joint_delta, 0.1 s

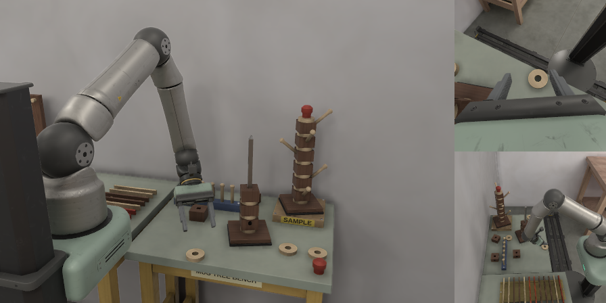R joints 9 55 -5 112 -33 53 -15, 349 -185 812, -59 -37 -72, -53 85 0, 73. Torso joints 574. Base. Camera -635 -524 1391, 92 24 -32, 25 -97 1

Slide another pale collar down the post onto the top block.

R489540491522482440531500 B500500500
